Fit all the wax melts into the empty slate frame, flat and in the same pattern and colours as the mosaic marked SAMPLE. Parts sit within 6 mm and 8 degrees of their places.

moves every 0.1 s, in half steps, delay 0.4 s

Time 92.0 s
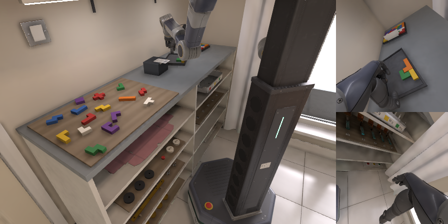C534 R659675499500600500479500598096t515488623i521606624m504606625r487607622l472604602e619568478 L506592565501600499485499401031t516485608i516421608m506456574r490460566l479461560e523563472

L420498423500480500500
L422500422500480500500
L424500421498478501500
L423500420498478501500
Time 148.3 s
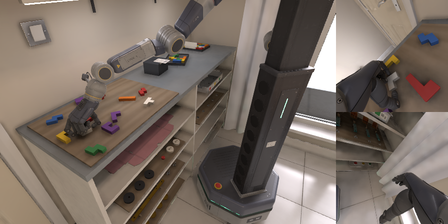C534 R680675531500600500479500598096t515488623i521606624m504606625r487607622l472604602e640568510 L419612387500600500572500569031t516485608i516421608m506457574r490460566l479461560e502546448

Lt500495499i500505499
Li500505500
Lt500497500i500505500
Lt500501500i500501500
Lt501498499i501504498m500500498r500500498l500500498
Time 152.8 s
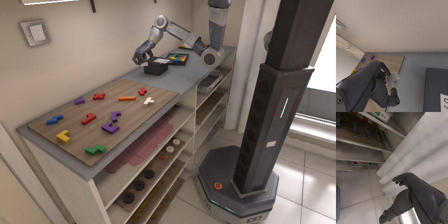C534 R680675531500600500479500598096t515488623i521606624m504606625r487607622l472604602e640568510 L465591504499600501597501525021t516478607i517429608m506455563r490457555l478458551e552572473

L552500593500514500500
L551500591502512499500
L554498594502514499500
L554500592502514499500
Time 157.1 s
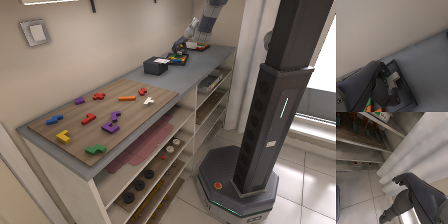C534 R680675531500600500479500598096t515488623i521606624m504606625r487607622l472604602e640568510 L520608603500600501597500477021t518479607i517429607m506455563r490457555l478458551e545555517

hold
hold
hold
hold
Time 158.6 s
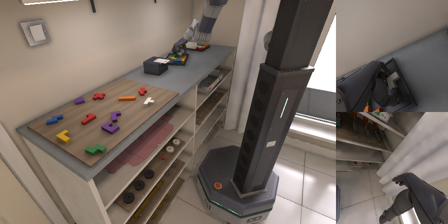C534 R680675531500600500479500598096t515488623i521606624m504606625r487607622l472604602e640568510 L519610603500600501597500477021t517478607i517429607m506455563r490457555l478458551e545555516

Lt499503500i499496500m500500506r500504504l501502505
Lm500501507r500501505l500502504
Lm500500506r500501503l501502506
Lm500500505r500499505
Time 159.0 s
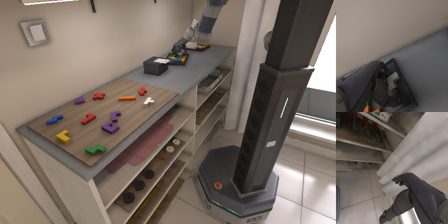C534 R680675531500600500479500598096t515488623i521606624m504606625r487607622l472604602e640568510 L519610603500600501597500477026t517482607i517427608m506455563r490457555l478458551e545555516

Ll501500504
Lm500500502l500500502
Lm500500501r500500502
hold
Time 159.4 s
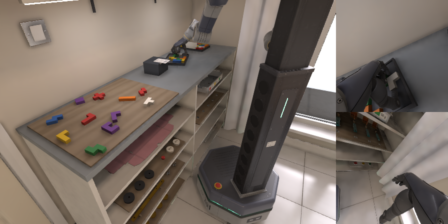C534 R680675531500600500479500598096t515488623i521606624m504606625r487607622l472604602e640568510 L519610603500600501597500477030t516484607i516423608m506457570r490459560l478460555e545555516

Lr500501501
L498490496t500495499i501505500r500501501
L497476495500502500500
L488466484500510500500t500495500i500505500
L471464463500520500500t500496500i500504500
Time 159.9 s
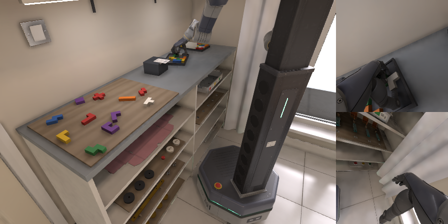C534 R680675531500600500479500598096t515488623i521606624m504606625r487607622l472604602e640568510 L519610602500600501597500477030t516484607i516423608m506456574r490459565l478461559e545555516

L456466441502528499500
L446470426502534499500
L442472417500536500500i500501500
L443468414498534501500t501499500
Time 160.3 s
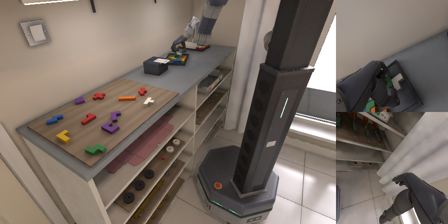C534 R680675531500600500479500598096t515488623i521606624m504606625r487607622l472604602e640568510 L518606601500600500597500474023t516480606i517427608m506456574r490460566l478461559e544557514

L445462414498530501500t500500499i500502500
L448456412500528500500t501497499i501505498m500500498r500500498l501500499
L448458412500524500500t500499500i500499500m500500501r500500501l500500501
L447466410498520501500m500500501r500500501l500500501
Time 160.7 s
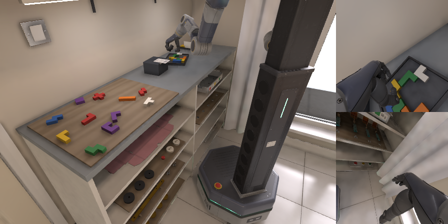C534 R680675531500600500479500598096t515488623i521606624m504606625r487607622l472604602e640568510 L505598583501600501586500448019t516477606i517430608m506456574r490460566l478461559e541566496

L447478406498518501500l500500501
L446490404500516500500i500499500
L446496404500514500500
L446498404498512501500
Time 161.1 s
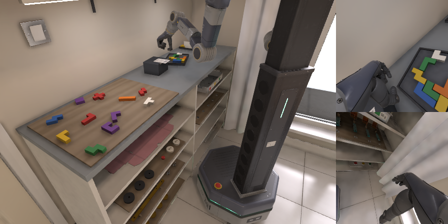C534 R680675531500600500479500598096t515488623i521606624m504606625r487607622l472604602e640568510 L494589564500600501574500432016t517475606i517432607m506456574r490460566l479461559e543570482

L448500403498510501500
L450500402500510500500
L450500402500510500500
L449502400498510501500
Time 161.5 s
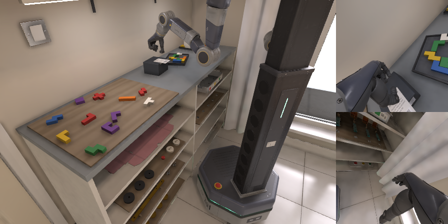C534 R680675531500600500479500598096t515488623i521606624m504606625r487607622l472604602e640568510 L482587543500600501565501424017t517475606i517430607m506456574r490460566l479461560e547572475

L452510401497512499500
L456520401499514498500e472496493
L459532402500516500500
L463540405498516501500
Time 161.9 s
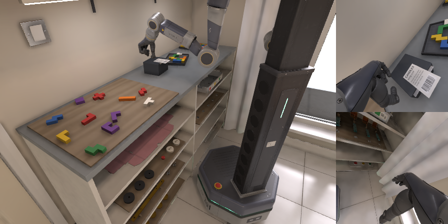C534 R680675531500600500479500598096t515488623i521606624m504606625r487607622l472604602e640568510 L470587521500600501559501419017t517475606i517430607m506456574r490460566l479461560e547572474

L464538404498518501500
L467528400501522502500
L470520397501526502500
L473512393498530501500
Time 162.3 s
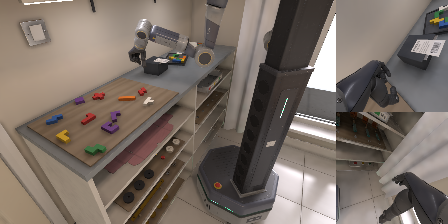C534 R680675531500600500479500598096t515488623i521606624m504606625r487607622l472604602e640568510 L460593499500600500550500413017t517475606i517430607m506456574r490460566l479461560e541571473

L476508392498532501500
L479508392498532501500
L483512401498530501500
L488516415498528501500
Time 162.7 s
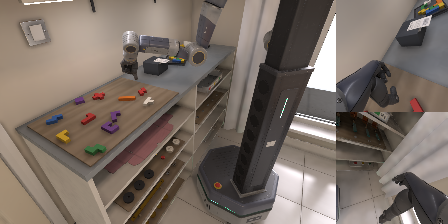C534 R680675531500600500479500598096t515488623i521606624m504606625r487607622l472604602e640568510 L453599477500600501534501406017t517475606i517430607m506456574r490460566l479461560e531568470

L493516435500522500500
L496514455500514500500
L499508476498508501500
L500502491
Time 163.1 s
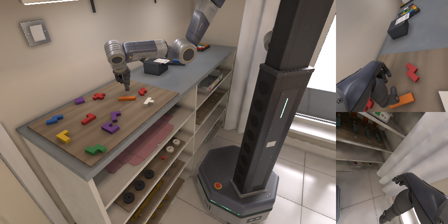C534 R680675531500600500479500598096t515488623i521606624m504606625r487607622l472604602e640568510 L448602454500600500510500401017t517475606i517430607m506456574r490460566l479461560e516561460

hold
hold
hold
hold
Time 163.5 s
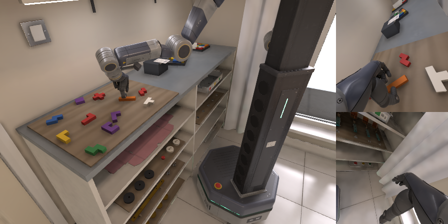C534 R680675531500600500479500598096t515488623i521606624m504606625r487607622l472604602e640568510 L447605446500600500500500400017t517475606i517430607m506456574r490460566l479461560e510555453

L503498501
L504498503
hold
hold
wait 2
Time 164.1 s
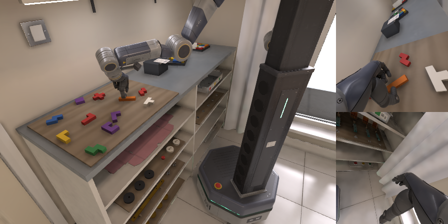C534 R680675531500600500479500598096t515488623i521606624m504606625r487607622l472604602e640568510 L447605446500600500500500400017t517475606i517430607m506456574r490460566l479461560e510555453

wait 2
L504510498
L503522496
L503524496
L502520499
L503514501
L502506499
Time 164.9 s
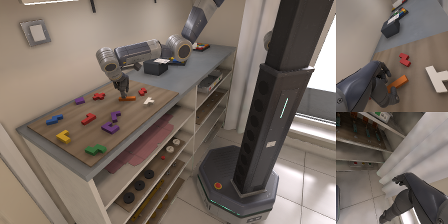C534 R680675531500600500479500598096t515488623i521606624m504606625r487607622l472604602e640568510 L447606446500600500501500400017t517475606i517430607m506456574r490460566l479461560e510555453

L502500499
hold
hold
Lt501495500i501505500
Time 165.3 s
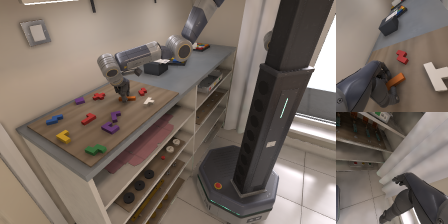C534 R680675531500600500479500598096t515488623i521606624m504606625r487607622l472604602e640568510 L447611446500600500501500400017t517475606i517430607m506456574r490460566l479461560e510555453

hold
Li500505500
Li500505500
Lt500499500i500505500
Lt500499500i501505500
Lt500497500i500500501
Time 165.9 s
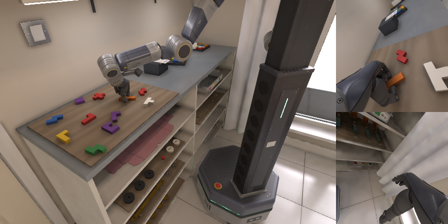C534 R680675531500600500479500598096t515488623i521606624m504606625r487607622l472604602e640568510 L447611446500600500500500400012t517472606i518434607m506456574r490460566l479461560e510555453

Lt500499499i500502499m500500499r500500499l500500499
Lt500496498i500504497m500500497r500500497l501500498
L502500499t500494497i501508496l501500497
L502492499i501507497m500500497r500500497
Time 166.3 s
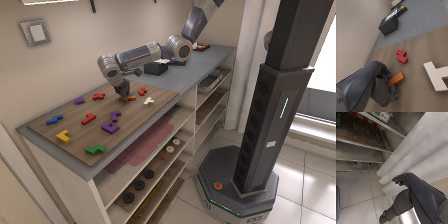C534 R680675531500600500479500598096t515488623i521606624m504606625r487607622l472604602e640568510 L447611446500600500500500400008t518470606i518439608m506456574r490460566l479461560e510555453

L502478499t501493497i502508496m500500497r500500497l501500497
L502470499m500500497r500500497
L504468498m500500497r500500497l500500498
L504474498i501509496m500500497r500500497l500500498
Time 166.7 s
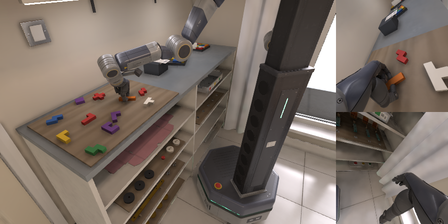C534 R680675531500600500479500598096t515488623i521606624m504606625r487607622l472604602e640568510 L447611446500600500500500400007t518469606i518439607m506456572r490460564l479461558e510555453

L503486501
Lm500500497r500499497l500499498
hold
hold
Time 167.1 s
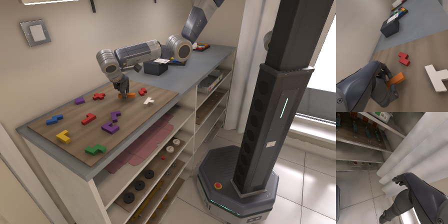C534 R680675531500600500479500598096t515488623i521606624m504606625r487607622l472604602e640568510 L447606446500600500500500400006t518468606i519439608m506456568r491460561l479461555e510555453

L506492513m500499498r499499499l500499499
L510486531500498500500
L516484555500496500500
L521482574500496500500r500498499l500499499
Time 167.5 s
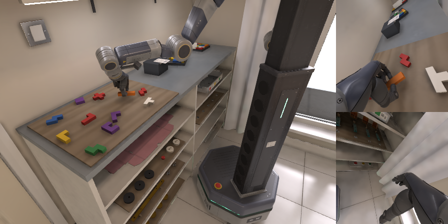C534 R680675531500600500479500598096t515488623i521606624m504606625r487607622l472604602e640568510 L447604446500600500500500400006t518469606i518439608m507456565r491459557l479460552e510555453

L528484589500496500500
L533488600
L535490603502498499500
L537488600
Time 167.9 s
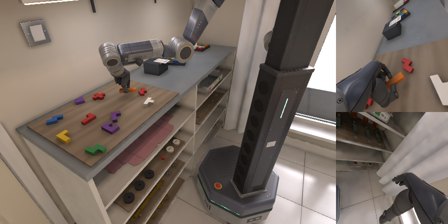C534 R680675531500600500479500598096t515488623i521606624m504606625r487607622l472604602e640568510 L449602453500600500502500400007t518469606i518439608m507455563r490459557l478459552e513559457

L540480596
L544470594
L545462592500504500500
L548458590
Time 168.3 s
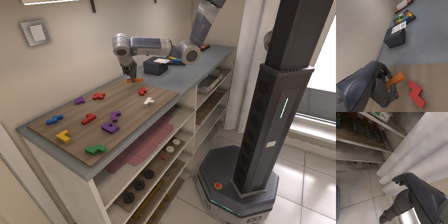C534 R680675531500600500479500598096t515488623i521606624m504606625r487607622l472604602e640568510 L455599475500600500504500400007t519469606i518439608m507455563r490457556l478458551e523565467

L552464588503506501500
L555472586503508501500
L558478587502508499500
L563486587502508499500
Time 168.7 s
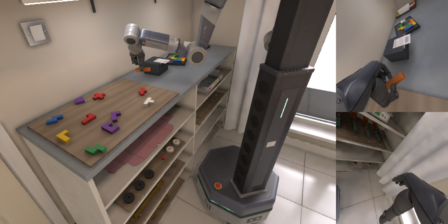C534 R680675531500600500479500598096t515488623i521606624m504606625r487607622l472604602e640568510 L464593496500600499503499400007t519469606i518439608m507455563r490457556l478458551e532569473

L566494586502510499500
L570498584502512499500
L571498581500512500500
L572498580500512500500
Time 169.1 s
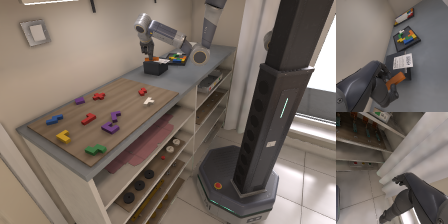C534 R680675531500600500479500598096t515488623i521606624m504606625r487607622l472604602e640568510 L476587517499600500498500400007t519469606i518439608m507455563r490457556l478458551e537570475

L572502580502514499500e503500501
L573512576502514499500
L567528570503512501500
L559544562503510501500
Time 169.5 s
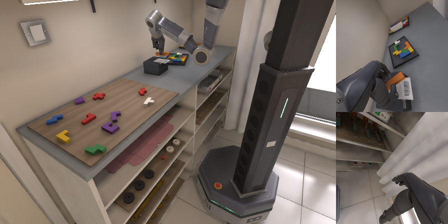C534 R680675531500600500479500598096t515488623i521606624m504606625r487607622l472604602e640568510 L491586536500600500490500401007t519469606i518439608m507455563r490457556l478458551e542571476

L543560543502506499500
L525566524500504500500
L512552512
L508532507
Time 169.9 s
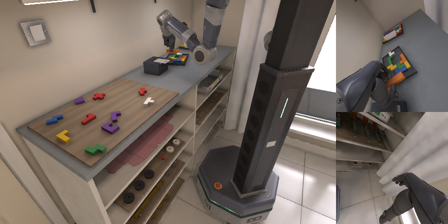C534 R680675531500600500479500598096t515488623i521606624m504606625r487607622l472604602e640568510 L507589554500600500480500402007t519469606i518439608m507455563r490457556l478458551e543571477

L505516502
hold
hold
hold
